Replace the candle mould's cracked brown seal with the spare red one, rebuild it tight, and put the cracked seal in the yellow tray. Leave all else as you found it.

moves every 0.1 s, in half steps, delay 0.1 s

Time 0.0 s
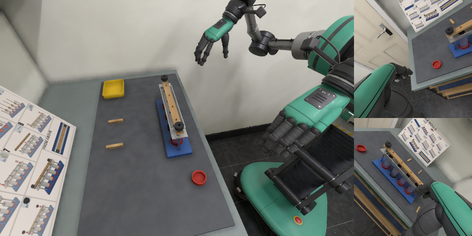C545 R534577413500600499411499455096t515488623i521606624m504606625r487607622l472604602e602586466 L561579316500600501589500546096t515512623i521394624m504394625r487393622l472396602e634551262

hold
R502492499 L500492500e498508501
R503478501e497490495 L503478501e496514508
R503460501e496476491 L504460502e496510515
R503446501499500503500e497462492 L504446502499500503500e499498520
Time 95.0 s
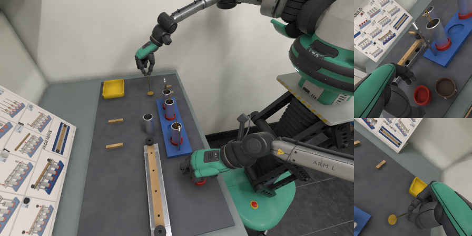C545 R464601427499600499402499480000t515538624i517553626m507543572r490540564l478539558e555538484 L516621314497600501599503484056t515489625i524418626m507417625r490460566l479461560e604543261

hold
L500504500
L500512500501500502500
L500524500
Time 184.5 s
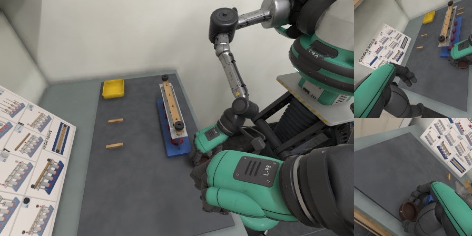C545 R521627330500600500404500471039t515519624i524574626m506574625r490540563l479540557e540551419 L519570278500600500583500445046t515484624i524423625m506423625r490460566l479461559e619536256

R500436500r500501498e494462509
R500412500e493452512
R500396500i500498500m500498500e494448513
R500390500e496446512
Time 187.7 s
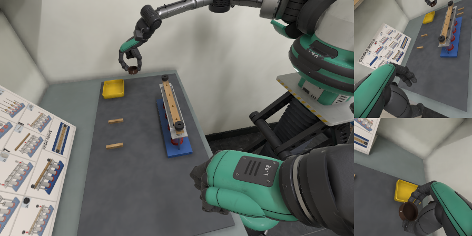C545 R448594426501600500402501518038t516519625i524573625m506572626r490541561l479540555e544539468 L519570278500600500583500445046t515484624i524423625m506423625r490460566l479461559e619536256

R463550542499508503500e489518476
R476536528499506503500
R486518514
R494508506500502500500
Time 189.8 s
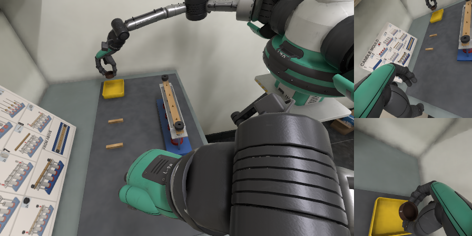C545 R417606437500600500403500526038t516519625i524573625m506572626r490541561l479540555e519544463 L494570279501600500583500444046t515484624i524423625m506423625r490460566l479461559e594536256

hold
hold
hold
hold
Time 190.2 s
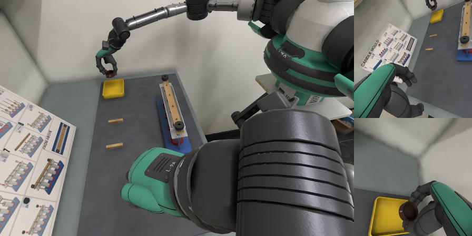C545 R418605437500600500403500526038t516519625i524573625m506572626r490541561l479540555e519544463 L495569279500600500583500444046t515484624i524423625m506423625r490460566l479461559e594536256

hold
hold
hold
hold
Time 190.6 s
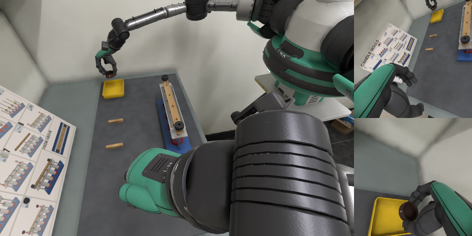C545 R417605437500600500403500526038t516519625i524573625m506572626r490541561l479540555e519544463 L494570279500600500583500444046t515484624i524423625m506423625r490460566l479461559e594536256

R501510494
R501524487
R501542480
R501554480
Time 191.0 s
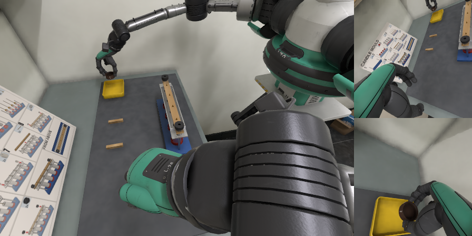C545 R418607436500600500403500526038t516519625i524573625m506572626r490541561l479540555e519544462 L494570279500600500583500444046t515484624i524423625m506423625r490460566l479461559e594536256

R500560486
R500562493
R502556499
R502546499
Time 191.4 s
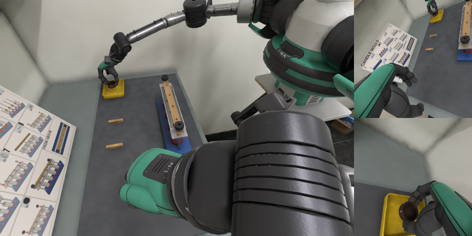C545 R417619433500600500403500526038t516519625i524573625m506572626r490541561l479540555e518550458 L494570279500600500583500444046t515484624i524423625m506423625r490460566l479461559e594536256

R500528500
R500514500
R500504500
hold
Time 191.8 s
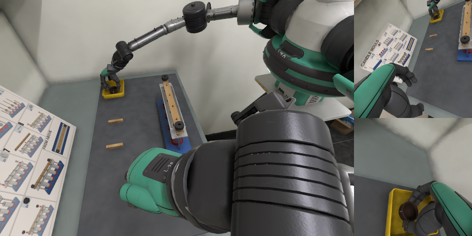C545 R418626433500600500403500526038t516519625i524573625m506572626r490541561l479540555e518554456 L494570279500600500583500444046t515484624i524423625m506423625r490460566l479461559e594536256

hold
hold
R501498502500498500500t500502500i500499500m500499500
Rt501500500i500499500m500499500
R500496500t500499500i500501500m500501500
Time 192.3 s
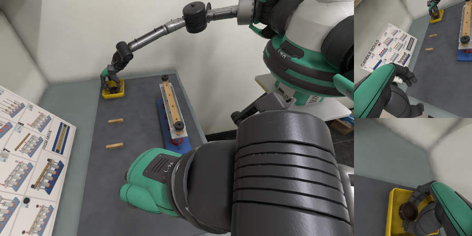C545 R418626433500600500403500525039t516519625i524573626m506572626r490541561l479540555e518554456 L494570279500600500583500444046t515484624i524423625m506423625r490460566l479461559e594536256

R499494498t500498500i500502500m500502500
R500488500t500498500i500503500m500503500
R500480500t500497500i500503500m500503500
R501462502i500504500m500505500r500500502l500500502
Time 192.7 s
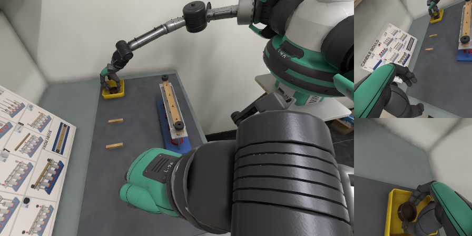C545 R417624433500600500403500525043t516517625i524576626m506575626r490541561l479540555e518553456 L494570279500600500583500444046t515484624i524423625m506423625r490460566l479461559e594536256

R502446499t499498500e501468516
R503432501r500500502
R504428499r500500502l500500502
R513428494r500500502
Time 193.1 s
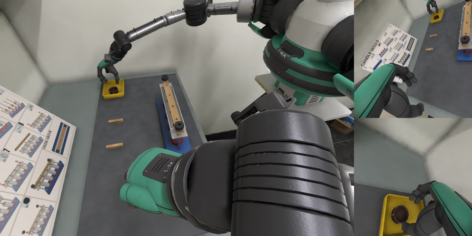C545 R418613433500600500403500525049t515515625i524579626m506579626r490541563l478540557e518548459 L494570279500600500583500444046t515484624i524423625m506423625r490460566l479461559e594536256

R521430488r500500502
R535432481l501500501
R545436477r500499501
R549438477e514464532
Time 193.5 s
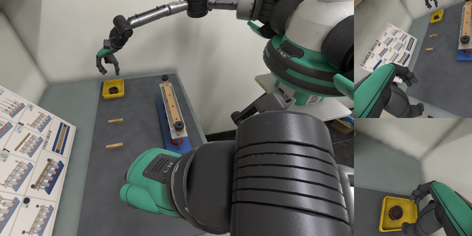C545 R423600430500600500403500525050t515514625i524579626m506579626r490541565l479539559e520542465 L494570279500600500583500444046t515484624i524423625m506423625r490460566l479461559e594536256

R546444479
R535460484
R524476489
R510488493
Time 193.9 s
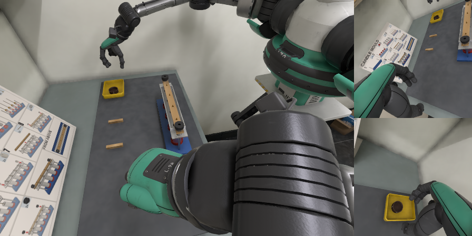C545 R431590426499600500403499525050t515514625i524579626m506579626r490540566l479539559e523536471 L494570279500600500583500444046t515484624i524423625m506423625r490460566l479461559e594536256

hold
R500500500
hold
hold
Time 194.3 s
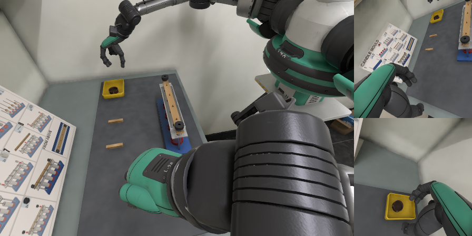C545 R432589426500600500403500525050t515514625i524579626m506579626r490540566l479539559e524536472 L494570279500600500583500444046t515484624i524423625m506423625r490460566l479461559e594536256

hold
hold
hold
hold
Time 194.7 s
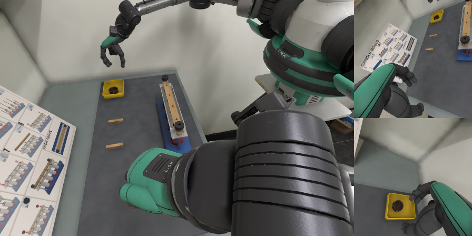C545 R432589426500600500403500525050t515514625i524579626m506579626r490540566l479539559e524536472 L494570279500600500583500444046t515484624i524423625m506423625r490460566l479461559e594536256

hold
hold
hold
hold
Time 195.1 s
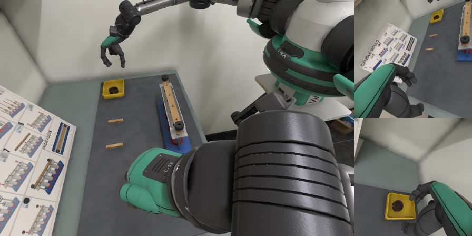C545 R432589426500600500403500525050t515514625i524579626m506579626r490540566l479539559e524536472 L494570279500600500583500444046t515484624i524423625m506423625r490460566l479461559e594536256

done
